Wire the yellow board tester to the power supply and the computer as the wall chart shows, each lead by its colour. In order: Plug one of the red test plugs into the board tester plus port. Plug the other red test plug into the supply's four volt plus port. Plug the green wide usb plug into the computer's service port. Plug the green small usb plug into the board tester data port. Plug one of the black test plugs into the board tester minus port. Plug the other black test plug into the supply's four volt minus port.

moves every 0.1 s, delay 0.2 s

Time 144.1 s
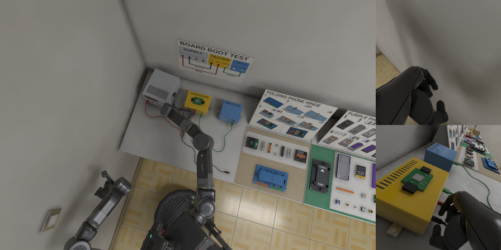C575 R501847364509595531596500474011t517529606i518565607m507545569r490541560l478540555e523784300 L385811244464587535570500572014t517474607i517433608m507457574r490460566l478461560e388749179

R500492496r500501503l500499504
R499487493501500500500r500500502
R498482490502500500500
R495478483505500499500
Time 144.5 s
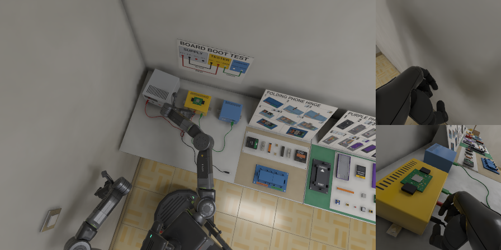C575 R501845363509595531596500474010t517529606i518565608m507544574r490541565l478539559e524783300 L385811244464587535570500572014t517474607i517433608m507457574r490460566l478461560e388749179

R493475477508500498500
R492473472510501497500
R492474472511501497500e510486497
R493478476509501497500e505486497
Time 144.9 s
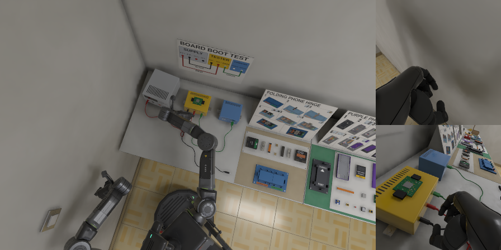C575 R499836356511591540596500474010t517529606i518565608m507544574r490541566l478539560e530778299 L385811244464587535570500572014t517474607i517433608m507457574r490460566l478461560e388749179

R495484483506500498500e502490498
R497491491503500498500e501498499
R499496496e499500500
hold
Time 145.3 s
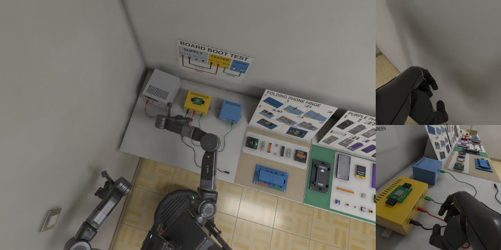C575 R497830349513587548596500473010t517529606i518565608m507544574r490541566l478539560e532774298 L385811244464587535570500572014t517474607i517433608m507457574r490460566l478461560e388749179

hold
hold
B500500498
B500500494
B499499486
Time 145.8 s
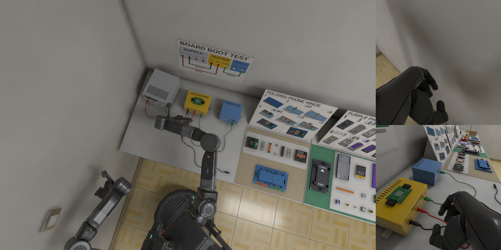C575 R497830349514587548596500473010t517529606i518565608m507544574r490541566l478539560e532774298 L385811244464587535570500572014t517474607i517433608m507457574r490460566l478461560e388749179

B498499478
B497499471
B497499464
B497498457
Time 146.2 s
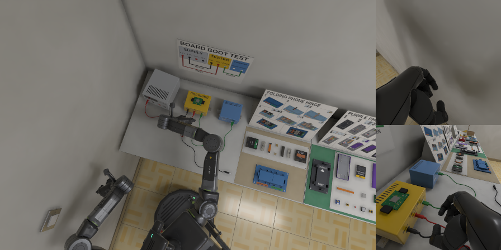C575 R506830349516587547595499469010t517529606i518565608m507544574r490541566l478539560e540774295 L389811249466587536573500568014t517474607i517433608m507457574r490460566l478461560e390749185

B496498449
B496497443
B495497439
B495497432
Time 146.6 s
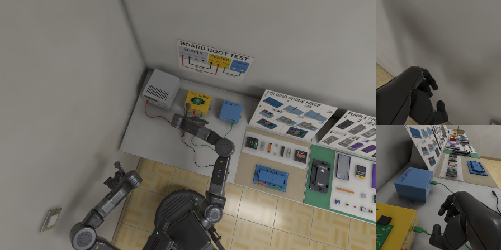C575 R530830346522587545590499457010t517529606i518565608m507544574r490541566l478539560e559774288 L402811261471587540581500558014t517474607i517433608m507457574r490460566l478461560e394749199

B494497427
B494497423
B493497420
B493497417
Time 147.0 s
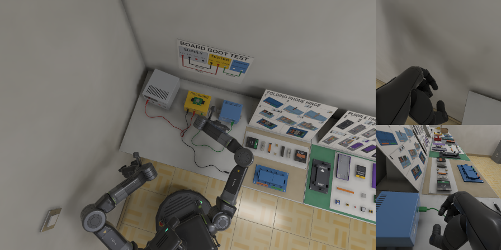C575 R567830335530587540580499440010t517529606i518565608m507544574r490541566l478539560e584774271 L424811277479587545591500541014t517474607i517433608m507457574r490460566l478461560e405749218

B493497414
B493497412
B493497411
B493496413
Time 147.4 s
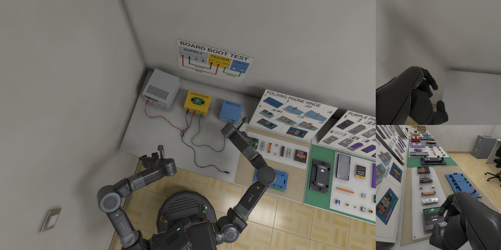C575 R607830311539587531563500423010t517529606i518565608m507544574r490541566l478539560e609774245 L455811290490587549598500518014t517474607i517433608m507457574r490460566l478461560e423749237

B493496413
B493496412
B493497413
B493497416
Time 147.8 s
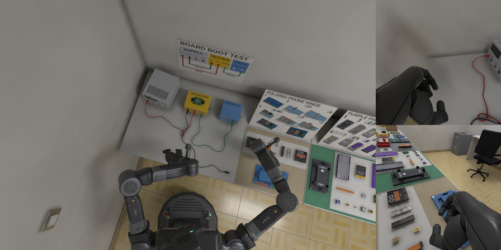C575 R643830277546587521542500409010t517529606i518565608m507544574r490541566l478539560e628774213 L490811295503587550600500493014t517474607i517433608m507457574r490460566l478461560e445749252

B493497419
B494497423
B495497427
B495497431
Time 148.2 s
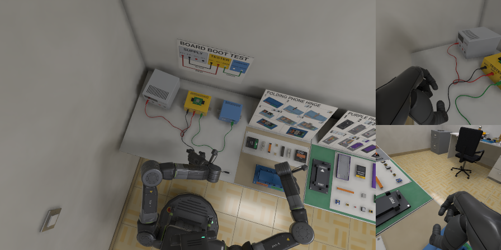C575 R667830238549587509519500402010t517529606i518565608m507544574r490541566l478539560e637774180 L522811291515587548595500470014t517474607i517433608m507457574r490460566l478461560e468749260

B495497437
B495498442
B496498449
B496498455
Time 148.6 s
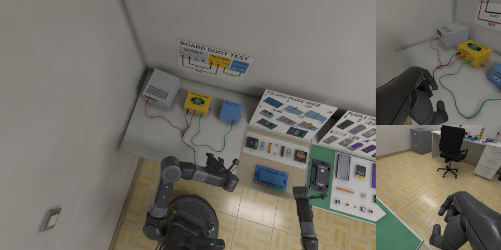C575 R680830203550587500500500400010t517529606i518565608m507544574r490541566l478539560e639774153 L548811283524587544588500452014t517474607i517433608m507457574r490460566l478461560e488749263

B497498463
B498499470
B498499477
B499499483
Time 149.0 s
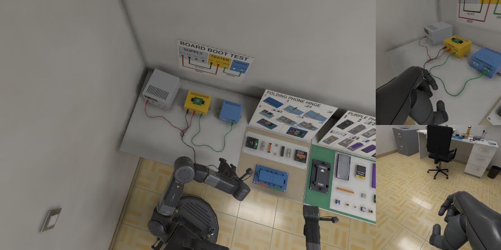C575 R684830179550587493487500401010t517529606i518565608m507544574r490541566l478539560e638774136 L563811275529587541581500441014t517474607i517433608m507457574r490460566l478461560e500749262

B499500491
hold
hold
hold
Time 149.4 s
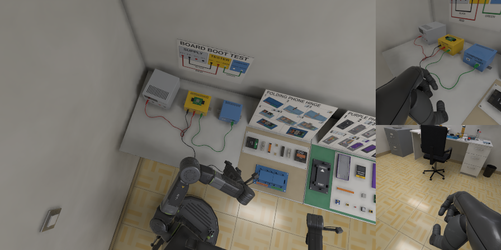C575 R685830171549587491483500401010t517529606i518565608m507544574r490541566l478539560e637774131 L568811272531587540579501438014t517474607i517433608m507457574r490460566l478461560e504749262

hold
hold
L498501499500502500500t500499500i500501500
L497504499500505500500t500497499i500503499m500500499l501500499
L495508499500509501500t500498500i500501500m499500500l501500500e493496501
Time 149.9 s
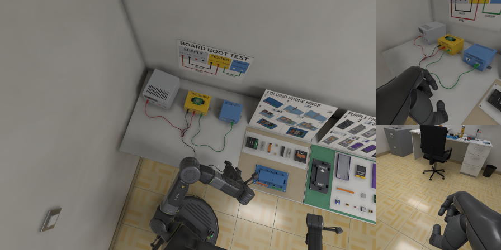C575 R685830171549587491483500401010t517529606i518565608m507544574r490541566l478539560e637774131 L568811272531587540579500438014t517474607i517433608m507457574r490460566l478461560e503749262

L493512499499513501500t500498499i500502499e489492500
L493515498499517501500t500500501i500499500e486494503
L492518497499520501500t500501500
L492520497499521501500t500501500
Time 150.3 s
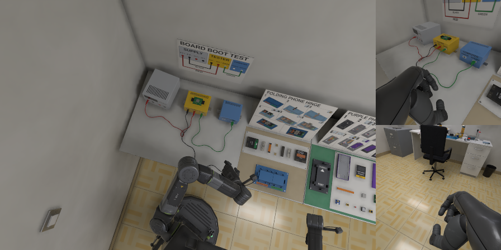C575 R684830171549587491483499401010t517529606i518565608m507544574r490541566l478539560e637774132 L567815271535587535570501428010t517471606i518435607m506457574r490460566l479461559e499747263

L491521498499522502500e480515517
L492521498500522502500i500501500
L492520497500522501500
L492520497499521501500
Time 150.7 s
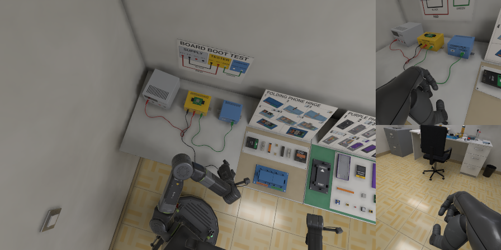C575 R684830171549587491483500401010t517529606i518565608m507544574r490541566l478539560e637774132 L564823270541588523547501412012t517472606i518434607m506457574r490460566l479461559e492751268

L492519497499521501500
L492520497499522502500
L492520498499521502500
L493520498499521501500
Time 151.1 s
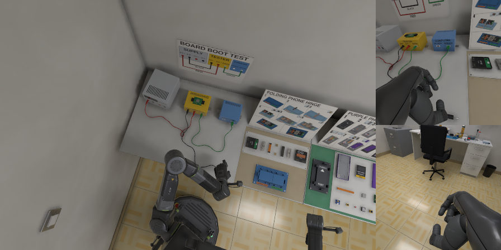C575 R684830171549587491483500401010t517529606i518565608m507544574r490541566l478539560e637774132 L562831268544589510520501402011t517472606i518434607m506457574r490460566l479461559e483756273

L493520498500521501500
L493518497500520501500
L494514498500516501500e478521509
L496510498499512500500e480520508
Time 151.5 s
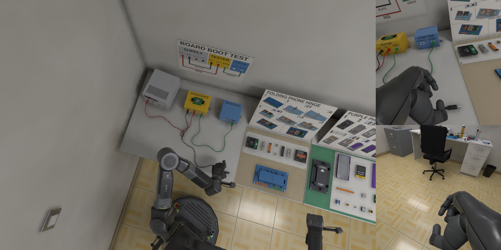C575 R684830171549587491483500401010t517529606i518565608m507544574r490541566l478539560e637774132 L560839267543590497491501400011t517472606i518434607m506457574r490460566l479461559e474761276

L497507499499508500500e486518506
L498503500
hold
hold
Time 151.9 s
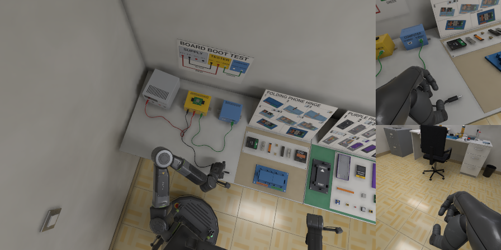C575 R684830172549587491483499401010t517529606i518565608m507544574r490541566l478539560e637774131 L559843266541591490476500403011t517472606i518434607m506457574r490460566l479461559e468768279

hold
hold
L502503499
L505507498
L509514498500501500500
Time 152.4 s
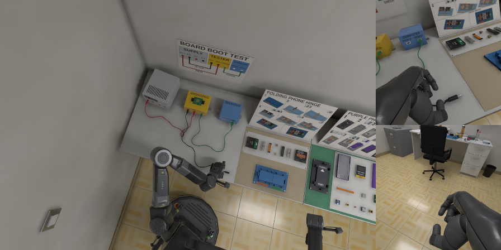C575 R684830171549587491483499401010t517529606i518565608m507544574r490541566l478539560e637774132 L558843266541591490476500403011t517472606i518434607m506457574r490460566l479461559e469768279

L511518498
L512520497
L510519497
L507515498
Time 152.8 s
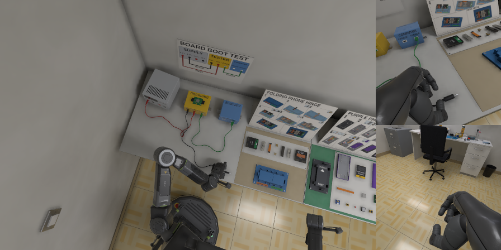C575 R684830171549587491483499401010t517529606i518565608m507544574r490541566l478539560e637774132 L562849266541591489475500403011t517472606i518434607m506457574r490460566l479461559e475772280

L503512499
L500508500
L498506500
hold
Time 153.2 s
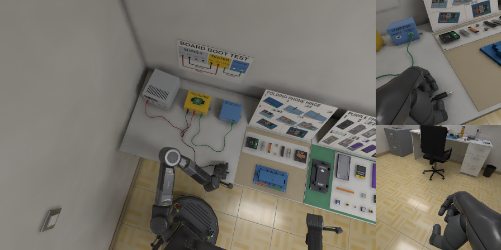C575 R684830171549587491483500401010t517529606i518565608m507544574r490541566l478539560e637774132 L565855265541591489475500403011t517472606i518434607m506457574r490460566l479461559e479776280

hold
L499500500
Lt500495500i500505500
hold
hold
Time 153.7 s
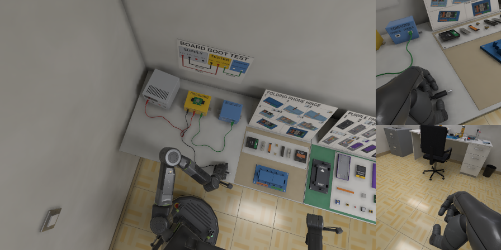C575 R684830171549587491483500401010t517529606i518565608m507544574r490541566l478539560e637774132 L565856265541591489475500403011t518472606i518435607m506457574r490460566l479461559e478777280

Li501505500
hold
Lt500498500i501505500
Lt499497500i500505500
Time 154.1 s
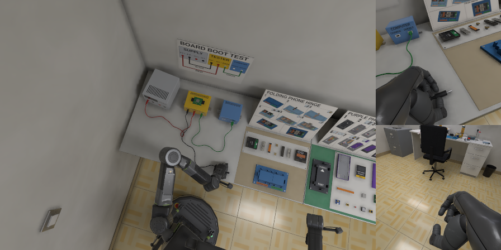C575 R684830171549587491483499401010t517529606i518565608m507544574r490541566l478539560e637774132 L565856265541591490475500403003t518467606i518440608m506457574r490460566l479461559e479777280

hold
Lt500498498i500503498
Lt501489494i502511493m501499498r500499498l500500498
Lt503481488i504517487m501500497r500500497
